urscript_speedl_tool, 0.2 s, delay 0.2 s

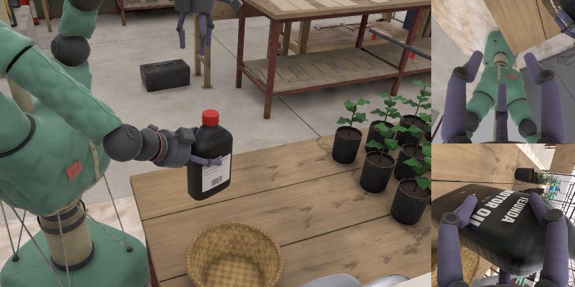R -15 551 762, 67 50 55, 2 -75 66, 78. L -40 345 947, -1 100 0, 32 0 -95, 66. Camera 1494, 1 56 83, 100 -2 0

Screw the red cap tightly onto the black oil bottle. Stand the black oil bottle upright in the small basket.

speedl(in_tool([-0.179, -0.131, -0.070, 0.15, -0.24, 0.21]), a=5) # right
rq_move(70) # right
speedl(in_tool([0.000, 0.000, 0.000, 0.00, 0.00, 0.00]), a=5) # left
rq_move(91) # left
